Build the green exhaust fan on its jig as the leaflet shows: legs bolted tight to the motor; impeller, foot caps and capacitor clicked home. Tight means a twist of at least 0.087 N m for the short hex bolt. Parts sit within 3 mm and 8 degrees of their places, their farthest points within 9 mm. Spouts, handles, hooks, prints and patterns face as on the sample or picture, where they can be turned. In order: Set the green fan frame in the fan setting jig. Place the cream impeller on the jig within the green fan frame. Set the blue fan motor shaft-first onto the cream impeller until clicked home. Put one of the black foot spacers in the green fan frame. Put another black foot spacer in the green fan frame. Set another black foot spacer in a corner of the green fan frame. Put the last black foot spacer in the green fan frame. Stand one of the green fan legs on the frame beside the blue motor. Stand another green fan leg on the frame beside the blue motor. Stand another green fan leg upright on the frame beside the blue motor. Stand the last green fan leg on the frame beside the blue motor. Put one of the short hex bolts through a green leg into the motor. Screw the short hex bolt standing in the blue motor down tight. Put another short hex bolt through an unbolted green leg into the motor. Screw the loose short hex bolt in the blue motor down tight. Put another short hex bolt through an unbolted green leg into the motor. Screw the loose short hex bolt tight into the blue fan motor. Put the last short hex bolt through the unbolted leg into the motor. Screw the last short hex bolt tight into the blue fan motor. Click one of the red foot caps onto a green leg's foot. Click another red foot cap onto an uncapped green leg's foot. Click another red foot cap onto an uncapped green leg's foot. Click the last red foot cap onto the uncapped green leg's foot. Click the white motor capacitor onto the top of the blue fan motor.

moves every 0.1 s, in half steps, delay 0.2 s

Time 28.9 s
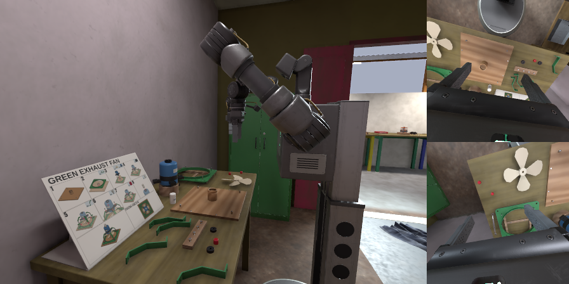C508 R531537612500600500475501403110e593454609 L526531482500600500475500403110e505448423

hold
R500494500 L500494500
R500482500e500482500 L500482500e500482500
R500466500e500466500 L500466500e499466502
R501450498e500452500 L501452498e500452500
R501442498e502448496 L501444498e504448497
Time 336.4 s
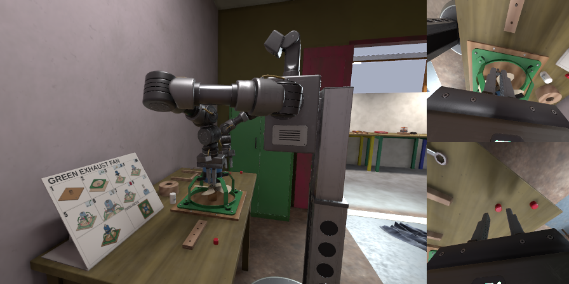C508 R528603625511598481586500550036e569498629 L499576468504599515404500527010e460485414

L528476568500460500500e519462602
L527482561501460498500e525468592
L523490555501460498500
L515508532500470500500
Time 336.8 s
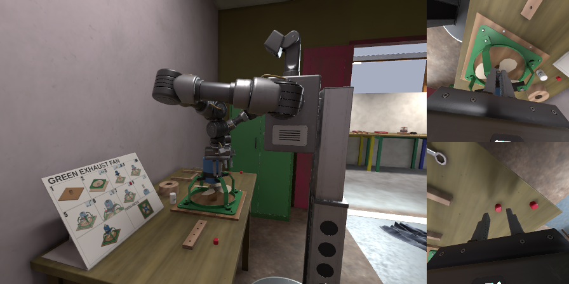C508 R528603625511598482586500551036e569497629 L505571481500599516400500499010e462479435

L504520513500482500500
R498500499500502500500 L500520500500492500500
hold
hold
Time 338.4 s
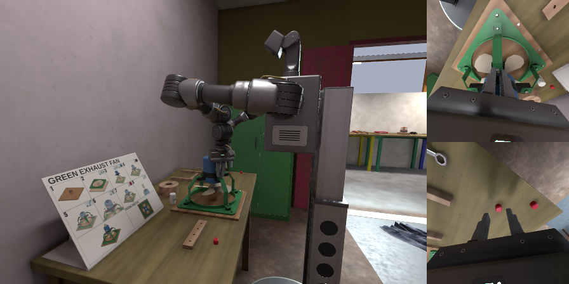C508 R528603625511598481587500550036e569498629 L508576489496599515403500477010e465482447

L500512500
L500500500
hold
hold
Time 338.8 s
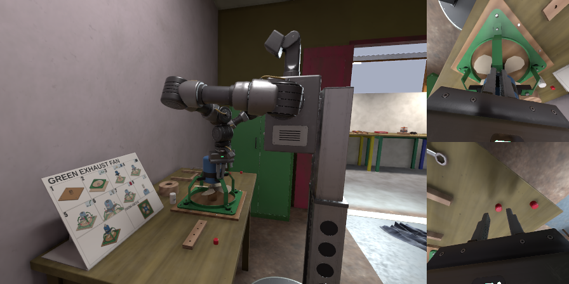C508 R528603625511598482587500550036e569498629 L508578489496599515403500477010e465483447

hold
hold
hold
L500500500498498504500
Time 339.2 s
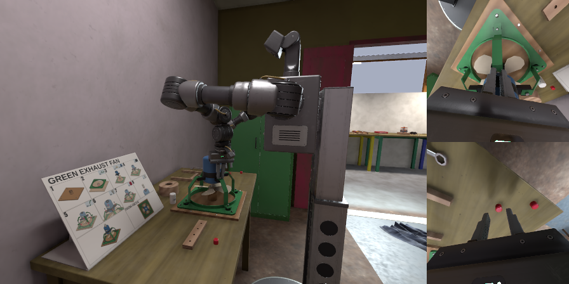C508 R528603625511598482587500550036e569498629 L508578489496599515403500477010e465483447

L499500502497506510500
L499500502495544513500
L499500502493586517500
L500500500492610516500
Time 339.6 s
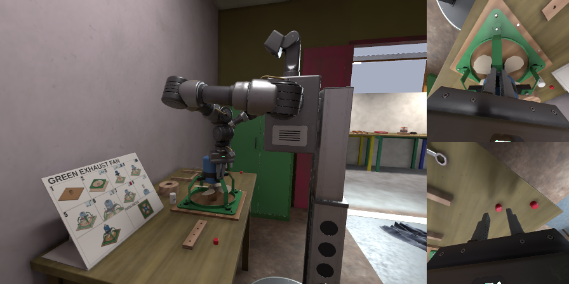C508 R528603625511598482587500550036e569498629 L508578489495599515403498477010e466482450

L500500500491616518500e502498505
L500500500491618518500
L500500500493612519500
L500500500495586513500
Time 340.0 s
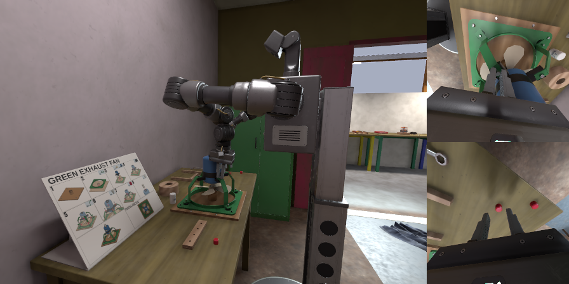C508 R528603625511598482587500550036e569498629 L508578489493599514410488543010e466483451

L500500500497558510500
L500500500496542507500e502494505
L500500500497538505500
L500500500499538506500
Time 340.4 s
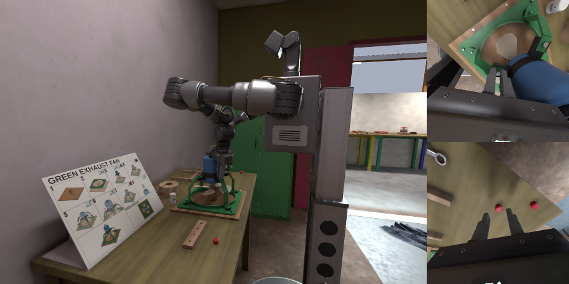C508 R528603625511598481587500550036e569498629 L508578489493599514450484585010e466483451

L500500500499544506500
L500500500494568511500
L500500500493594514500
L500500500492610516500e500500500
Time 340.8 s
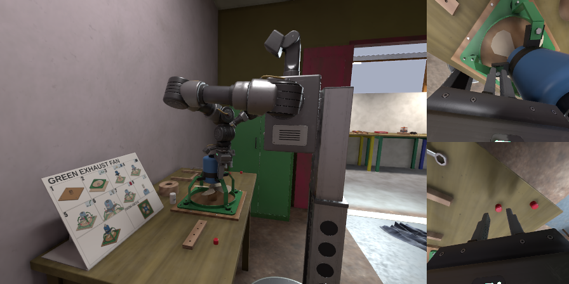C508 R528603625511598481587500550036e569498629 L507578489492599514480485597010e466483451

L500500500492616516500
L500500500492616516500
L500500500492616516500e502498501
L500500500492616516500
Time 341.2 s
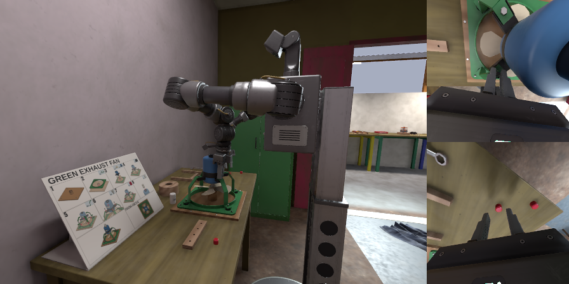C508 R528603625511598482587500550036e569498629 L507578489492599514540490591010e466483451

L500500500491616518500
L500500500491616518500
L498500499491618518500
L498500499491616518500e501498503
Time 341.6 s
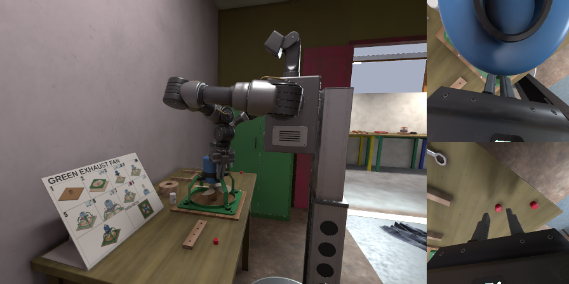C508 R528603625511598482587500550036e569498629 L508578489493599514596504526010e466483451

L498500499491616518500
L500500500491616518500
L500500500492616516500
L500500500492616516500e500498500
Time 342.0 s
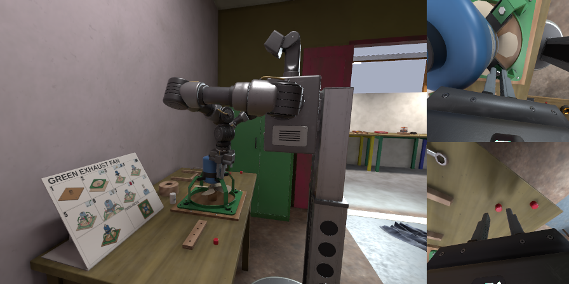C508 R528603625511598482587500550036e569498629 L508578489492599514589513457010e466483451

L498500499492616516500
L498500499493616519500
L500500500491616518500
L500500500492616516500e500500500
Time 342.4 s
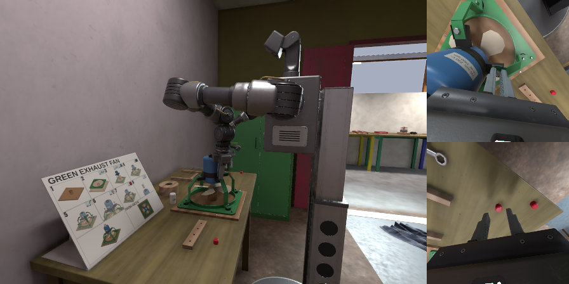C508 R528603625511598482587500550036e569498629 L508578489493599514520515403010e466484451

L500500500494600512506
L500498500498526504500
L500498500504444493500
L500498500508392484500e502494501
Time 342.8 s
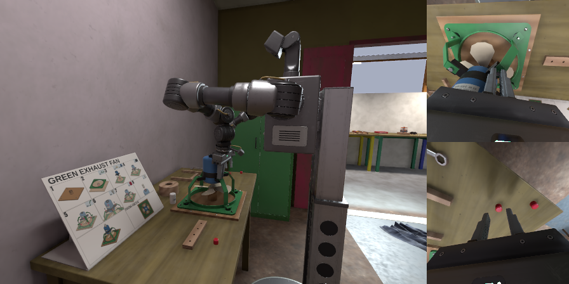C508 R528603625511598482587500550036e569498629 L507578489492599514445508417012e466484451

L500498500509380482500
L501498498509380482500
L501498498508380484500
L501498498508380484500
